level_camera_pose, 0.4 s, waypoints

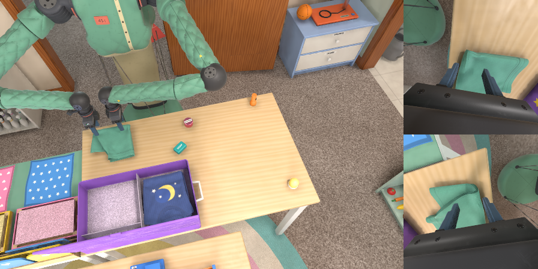R -613 1206 784, 2 99 -10, -19 10 98, 55. L -484 1205 809, 2 99 -10, 20 -10 -98, 55. Base. Camera 2048, -5 85 52, 100 5 0
R347802446502599490481510598055 L379801452502599490520490402055 B500500500

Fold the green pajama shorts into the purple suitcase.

R347811447 L380811452502600490520490402055
